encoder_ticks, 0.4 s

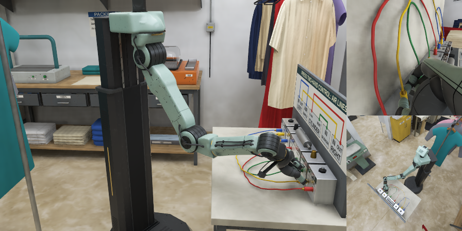R joints 0 31 78 46 -90 -143, 739 161 42, 71 33 -62, -58 77 -26, 2, tips 23 40 129, 24 69 131, 8 54 76, -13 51 67. Torso joints 575. Base. Camera 1097 -961 707, -64 69 -34, 74 67 -2
2045,2398,2933,2573,1024,426,2,23,40,129,24,69,131,8,54,76,-13,51,67,575,0,0,2048

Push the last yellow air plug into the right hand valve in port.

2041,2408,2914,2571,1031,424,0,25,61,117,28,50,118,8,54,75,-13,51,68,575,0,0,2048
